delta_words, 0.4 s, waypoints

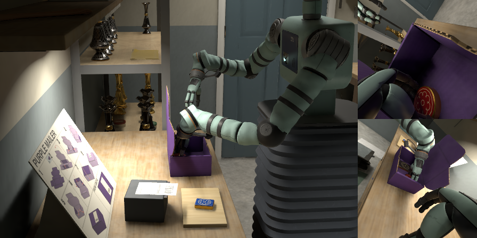R 61 513 1802, 0 100 0, -47 0 -88, 55, tips 13 5 105, 18 73 105, 3 73 105. L -3 635 1562, -24 97 -4, 18 0 -98, 48, tips 13 -3 105, 17 -64 105, 3 -62 105. Base. Camera 1452, 0 30 95, 100 0 0

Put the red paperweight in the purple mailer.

R right 0 open 1t500500500i500500500m500501500 L down 2 near 1 tipaway 0 open 12t500504500i500490500m500488500 B500500500
